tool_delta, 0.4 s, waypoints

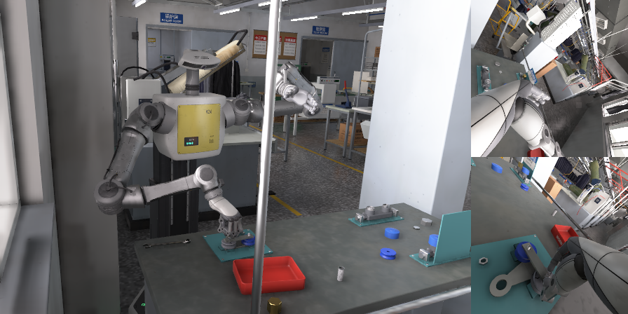R 5 626 1260, 0 100 2, 79 2 -61, 4, tips 17 36 122, 19 66 124, 6 47 80, -11 43 71. L 263 155 1503, -17 15 -97, -94 -31 11, 104, tips 9 10 133, 25 -112 135, 7 -113 135, -11 -113 131. Camera 678, 1 25 97, 100 -4 0

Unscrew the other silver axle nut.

R502501503499498571501t501500500i500501500m500500500r500500500 L500499500
